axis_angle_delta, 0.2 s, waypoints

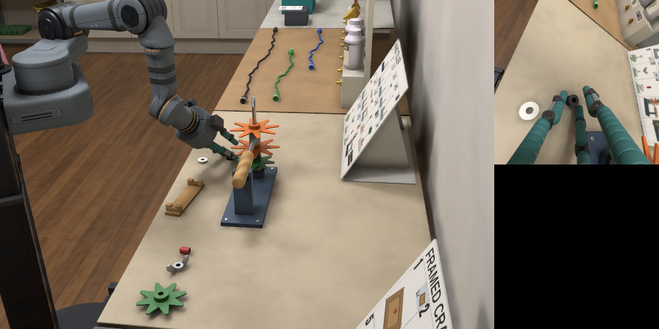R 516 -17 27, 64 35 -69, 60 33 73, 39. Base. Camera 43 -1511 792, 29 84 -46, 94 -35 -4

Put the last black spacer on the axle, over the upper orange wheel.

position: 0.0 0.0 0.0; gripper: 2.5
base: 0.0 0.0 0.0
